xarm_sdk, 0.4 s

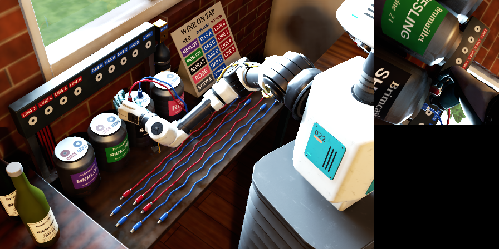R 209 -695 216, -44 -89 -11, 89 -45 6, 27, tips 15 26 124, 21 68 125, 4 67 125, -13 68 122, -28 70 109. Base. Camera 608 303 1187, -38 -58 -72, -85 53 1
arm.set_servo_cartesian([209.5, -694.7, 215.9, 151.0, 82.9, 34.6])
arm.set_gripper_position(235)
arm.move_thumb(15.3, 25.9, 124.4)
arm.move_index(21.1, 67.6, 125.1)
arm.move_middle(4.1, 67.4, 125.1)
arm.move_ring(-12.6, 68.0, 121.7)
arm.move_little(-27.8, 69.9, 108.9)
base.move(0.0, 0.0, 0.0)

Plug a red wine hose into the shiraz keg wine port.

arm.set_servo_cartesian([208.0, -697.4, 215.6, 150.7, 82.9, 34.3])
arm.set_gripper_position(215)
arm.move_thumb(15.2, 28.5, 124.4)
arm.move_index(21.1, 65.6, 125.1)
arm.move_middle(4.1, 64.9, 125.1)
arm.move_ring(-12.6, 65.5, 121.8)
arm.move_little(-27.7, 67.3, 108.9)
base.move(0.1, 0.2, 0.0)
